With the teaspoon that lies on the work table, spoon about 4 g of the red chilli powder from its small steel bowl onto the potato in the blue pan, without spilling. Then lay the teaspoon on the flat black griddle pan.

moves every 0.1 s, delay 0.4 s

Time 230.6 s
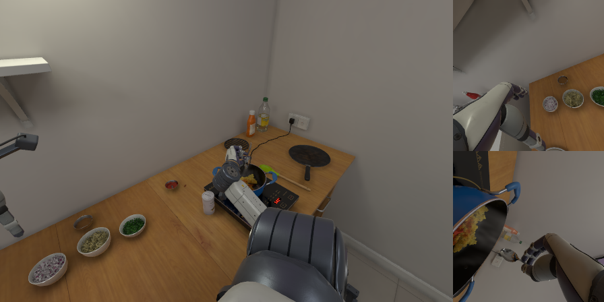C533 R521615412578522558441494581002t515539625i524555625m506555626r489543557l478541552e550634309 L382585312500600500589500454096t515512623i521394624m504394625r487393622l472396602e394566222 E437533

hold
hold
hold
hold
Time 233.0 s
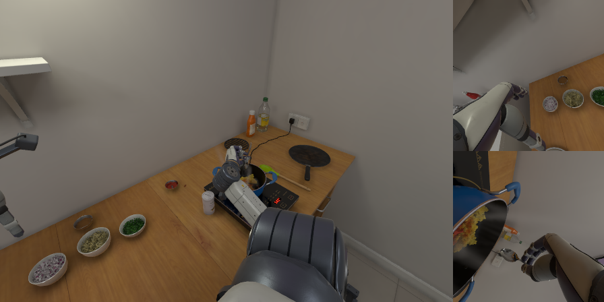C533 R521615412578522558441494581002t515539625i524555625m506555626r489543557l478541552e550634309 L382585312500600500589500454096t515512623i521394624m504394625r487393622l472396602e394566222 E437533

hold
hold
hold
hold
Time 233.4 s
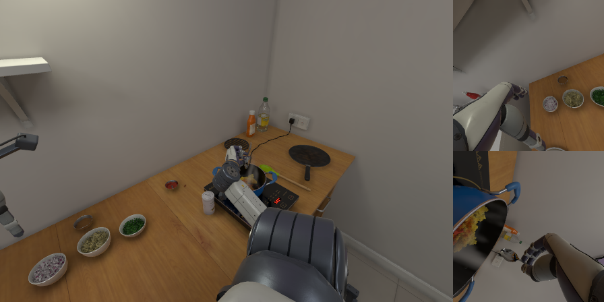C533 R521615412578522558441494581002t515539625i524555625m506555626r489543557l478541552e550634309 L382585312500600500589500454096t515512623i521394624m504394625r487393622l472396602e394566222 E437533

hold
hold
hold
hold
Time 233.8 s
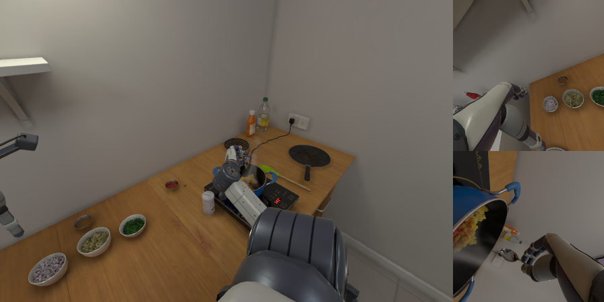C533 R521615412578522558441494581002t515539625i524555625m506555626r489543557l478541552e550634309 L382585312500600500589500454096t515512623i521394624m504394625r487393622l472396602e394566222 E437533

hold
hold
hold
hold
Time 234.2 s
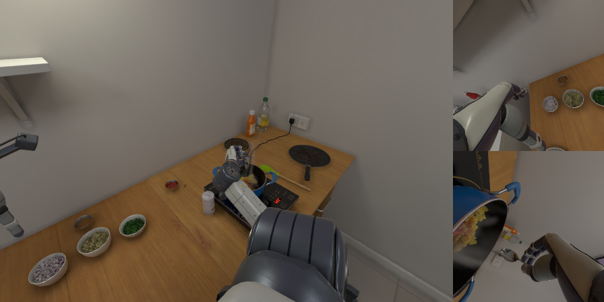C533 R521615412578522558441494581002t515539625i524555625m506555626r489543557l478541552e550634309 L382585312500600500589500454096t515512623i521394624m504394625r487393622l472396602e394566222 E437533

hold
hold
hold
hold
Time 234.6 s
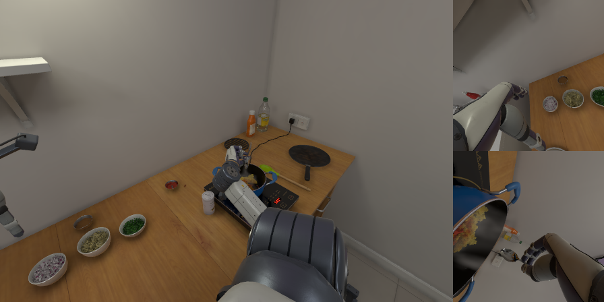C533 R521615412578522558441494581002t515539625i524555625m506555626r489543557l478541552e550634309 L382585312500600500589500454096t515512623i521394624m504394625r487393622l472396602e394566222 E437533

hold
hold
hold
hold
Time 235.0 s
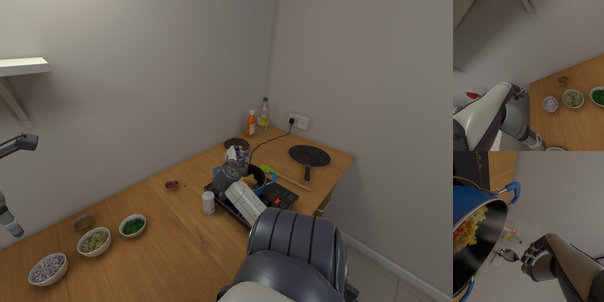C533 R521615412578522558441494581002t515539625i524555625m506555626r489543557l478541552e550634309 L382585312500600500589500454096t515512623i521394624m504394625r487393622l472396602e394566222 E437533

hold
hold
hold
hold
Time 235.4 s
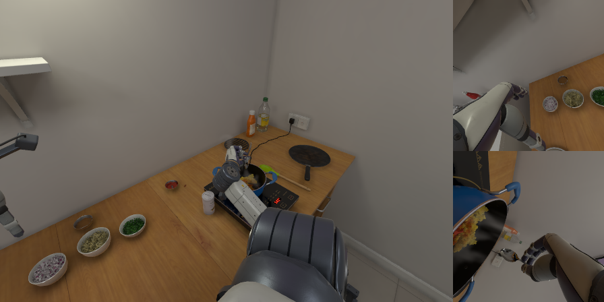C533 R521615412578522558441494581002t515539625i524555625m506555626r489543557l478541552e550634309 L382585312500600500589500454096t515512623i521394624m504394625r487393622l472396602e394566222 E437533

hold
hold
hold
hold
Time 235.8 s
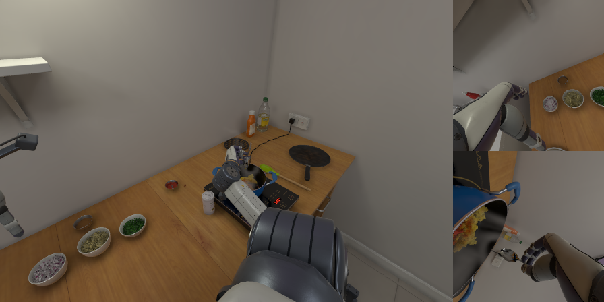C533 R521615412578522558441494581002t515539625i524555625m506555626r489543557l478541552e550634309 L382585312500600500589500454096t515512623i521394624m504394625r487393622l472396602e394566222 E437533

hold
hold
hold
hold
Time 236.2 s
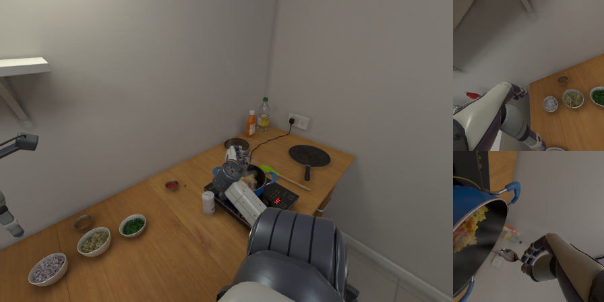C533 R521615412578522558441494581002t515539625i524555625m506555626r489543557l478541552e550634309 L382585312500600500589500454096t515512623i521394624m504394625r487393622l472396602e394566222 E437533

hold
hold
hold
hold
